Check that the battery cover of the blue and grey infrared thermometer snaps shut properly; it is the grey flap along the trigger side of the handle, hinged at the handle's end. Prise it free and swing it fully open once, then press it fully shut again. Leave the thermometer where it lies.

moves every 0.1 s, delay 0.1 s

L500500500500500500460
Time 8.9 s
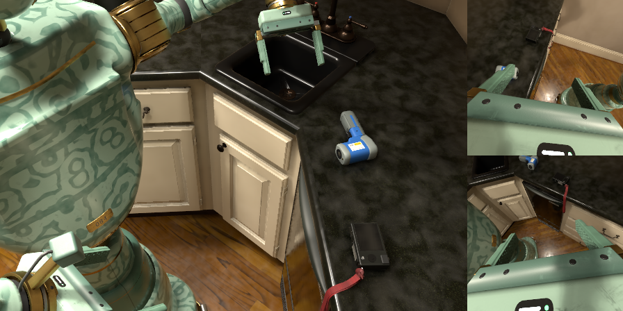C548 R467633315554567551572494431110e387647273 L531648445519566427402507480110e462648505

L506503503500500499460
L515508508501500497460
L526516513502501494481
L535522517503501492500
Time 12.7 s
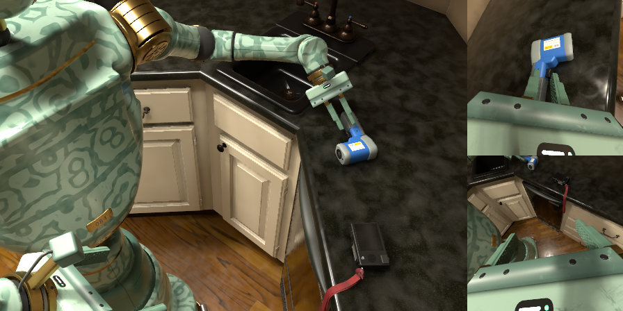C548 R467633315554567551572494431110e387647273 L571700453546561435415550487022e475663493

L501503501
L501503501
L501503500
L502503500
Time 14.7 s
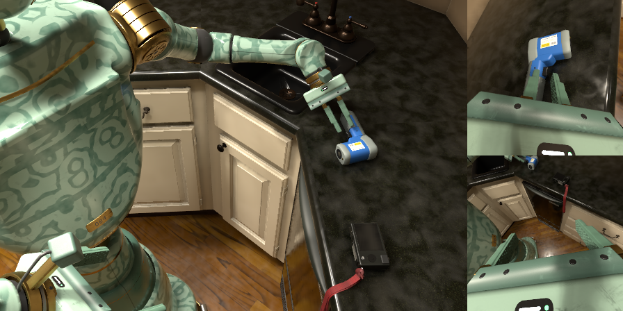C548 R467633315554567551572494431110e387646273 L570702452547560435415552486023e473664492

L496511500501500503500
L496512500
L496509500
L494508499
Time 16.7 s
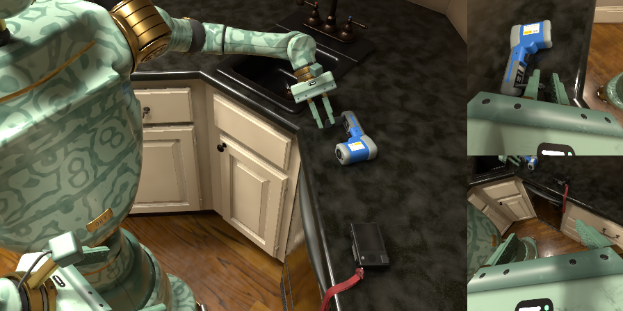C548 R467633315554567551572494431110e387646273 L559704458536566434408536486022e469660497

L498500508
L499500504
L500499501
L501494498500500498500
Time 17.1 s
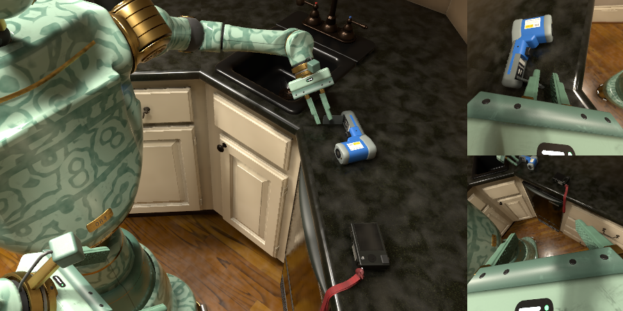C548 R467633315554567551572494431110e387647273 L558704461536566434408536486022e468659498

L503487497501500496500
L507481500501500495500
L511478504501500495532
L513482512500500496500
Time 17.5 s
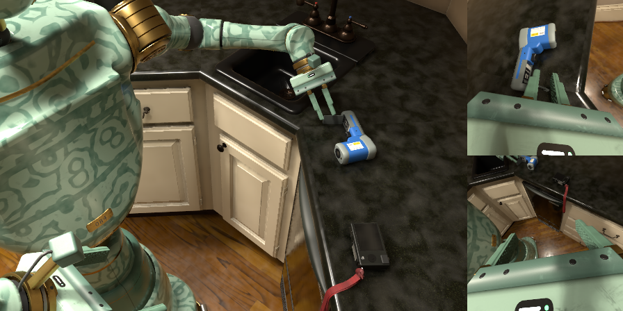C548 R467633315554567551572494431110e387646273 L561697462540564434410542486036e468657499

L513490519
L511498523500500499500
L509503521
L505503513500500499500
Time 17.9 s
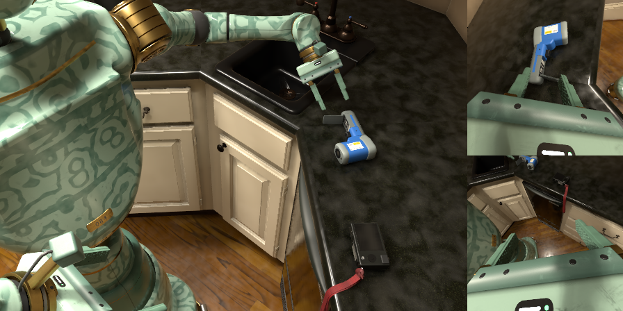C548 R467633315554567551572494431110e387647273 L566695470541563434411544487054e473654499

hold
hold
hold
hold
hold
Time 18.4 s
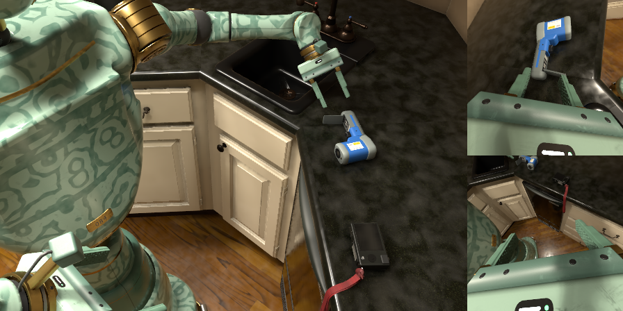C548 R467633315554567551572494431110e387646273 L566695471541563434411544487054e473654499

L500500500
hold
L500500500
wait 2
L502506502500501500500
L503512503501501501500
L504513499e507506494
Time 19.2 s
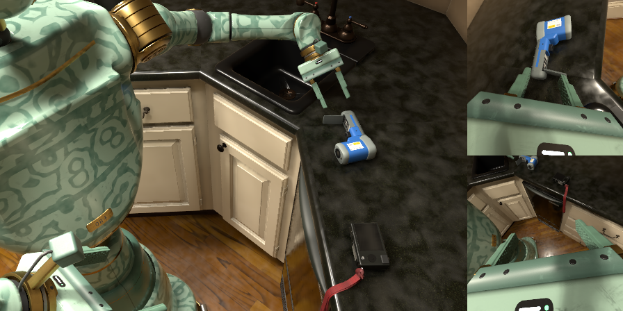C548 R467633315554567551572494431110e387646273 L567697472541563434411544487054e474655499

L504510493
L505505485
L506501478
L508499475
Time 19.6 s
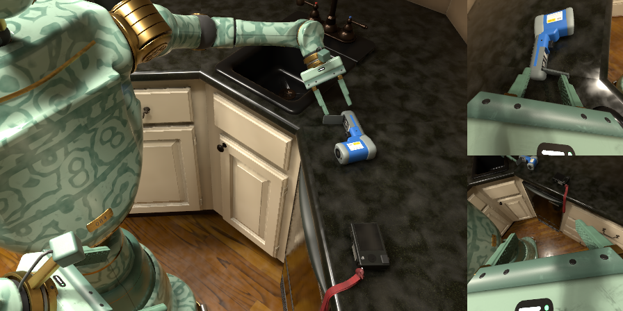C548 R467633315554567551572494431110e387646273 L569701469540564434411543488054e476657496

L510499475
L512501478
L512503483500500499497
L510504491
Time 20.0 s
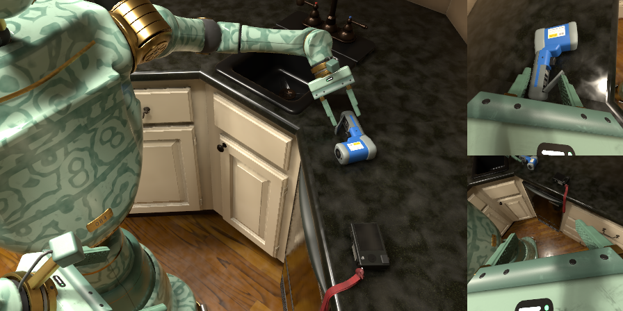C548 R467633315554567551572494431110e387646273 L573701458540564434411543488054e480658494

L507505497500500500500
L503504500
hold
hold
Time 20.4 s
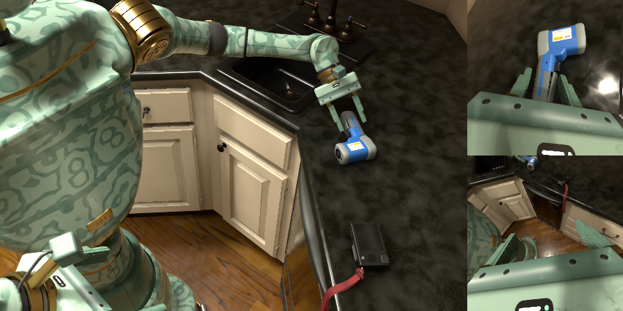C548 R467633315554567551572494431110e387646273 L576703456540564434411544488051e483659492

L500499500500500500496
hold
L500500500500500500494
L500501500
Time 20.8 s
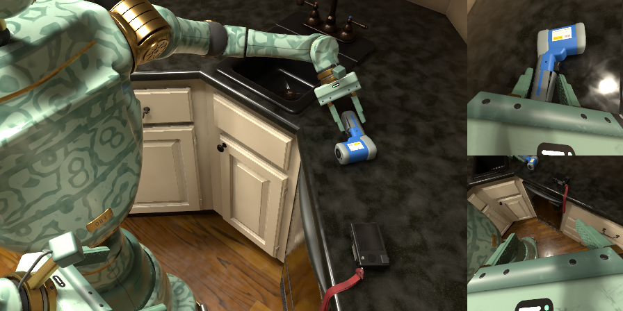C548 R467633315554567551572494431110e387646273 L576703456540564434411544488041e483659492

L500502500500500500490
L499503500500500500490
L499504500500500500490
hold
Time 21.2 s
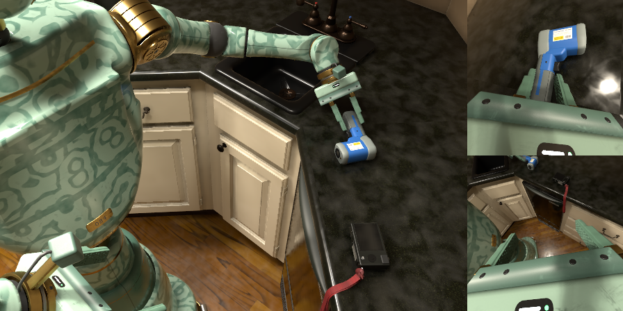C548 R467633315554567551572494431110e387646273 L576703456540563434411544488037e483659492

hold
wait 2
L499503500500500501517
L499501501
L498496503
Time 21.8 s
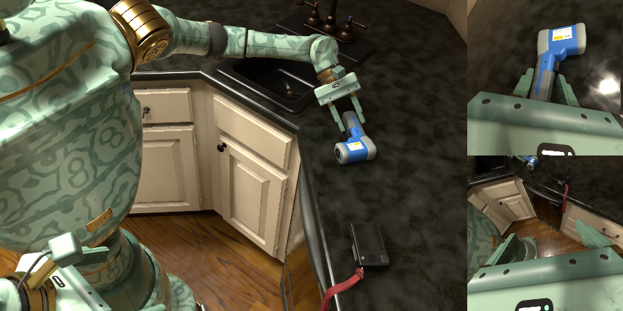C548 R467633315554567551572494431110e387647273 L576704456540563434411544488054e483659492

L495488507
L491477511
L487467513500500499511
L484461509501500497500e480492514
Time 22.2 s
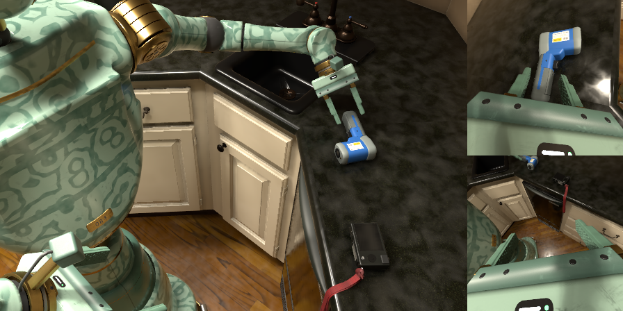C548 R467633315554567551572494431110e387646273 L574697459540564434411544488064e481657494

L481460504501500496510e478495511
L479463500500501496500
L478469498500501496505
L481478497500500497500
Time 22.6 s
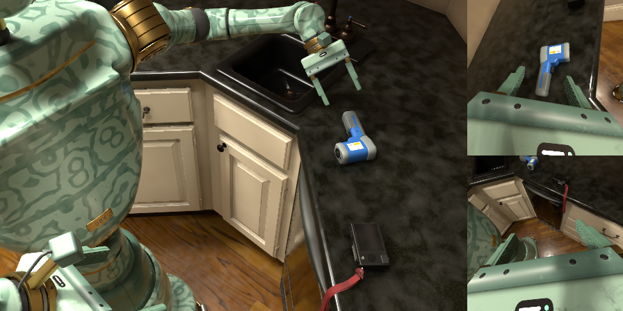C548 R467633315554567551572494431110e387646273 L564679461544562435414550489080e469654500

L487484497500500498500
L493492498
hold
hold
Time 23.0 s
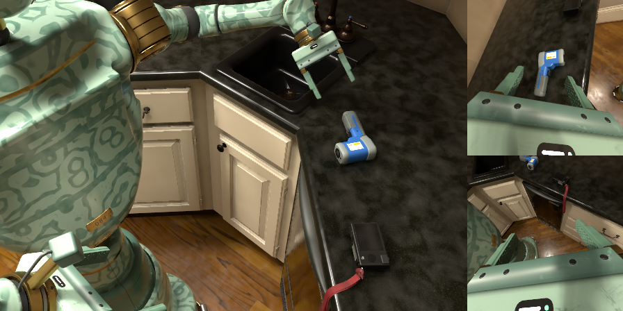C548 R467633315554567551572494431110e387646273 L561675460546561435415551489080e466654501

hold
hold
hold
hold
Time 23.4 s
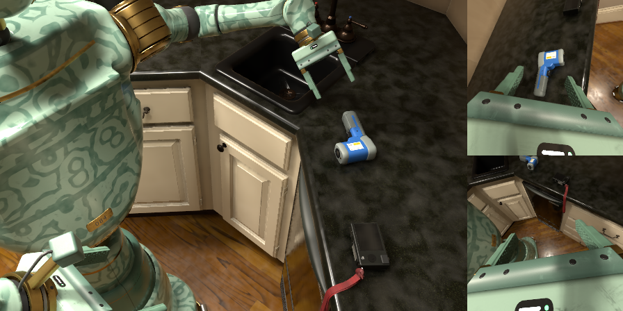C548 R467633315554567551572494431110e387646273 L561675460545561435415551489080e466654501

hold
hold
hold
hold
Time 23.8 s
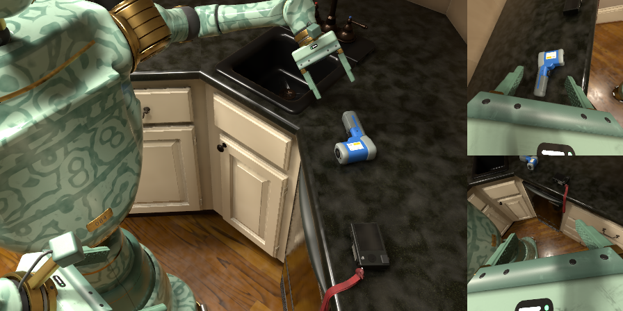C548 R467633315554567551572494431110e387646273 L561675460545561435415551489080e466654501

done
